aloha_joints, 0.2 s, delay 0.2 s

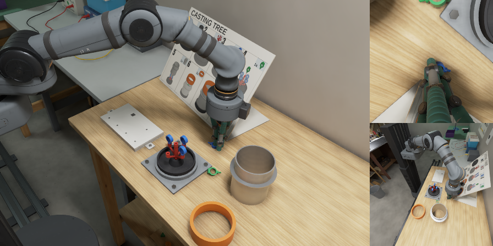R joints 43 -6 66 60 -17 64 45, 557 -399 861, -1 2 -100, -99 17 1, 4. Torso joints 805. Base. Camera 4 -857 1575, 50 56 -66, 75 -66 1
[0.756, -0.101, 1.154, 1.053, -0.291, 1.111, 0.779, 0.03, 0.805, 0.000, 0.000, 0.000]

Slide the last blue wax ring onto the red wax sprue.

[0.796, -0.121, 1.064, 1.193, -0.205, 1.017, 0.911, 0.00, 0.805, 0.000, 0.000, 0.000]
